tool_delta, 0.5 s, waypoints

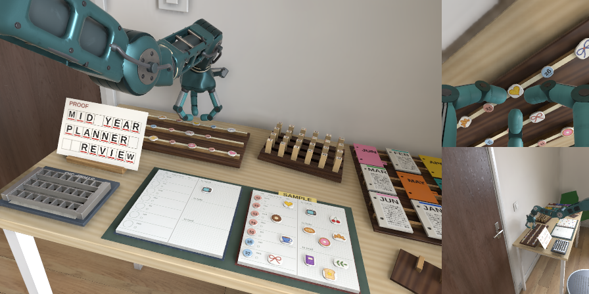R -39 370 760, 0 100 0, 20 0 -98, 25, tips 0 -21 137, 18 11 137, -18 10 136. Base. Camera 410, 4 51 86, 100 -8 0

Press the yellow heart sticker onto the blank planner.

R501500519504494500499t500501500i500499500m500500500 B500500500
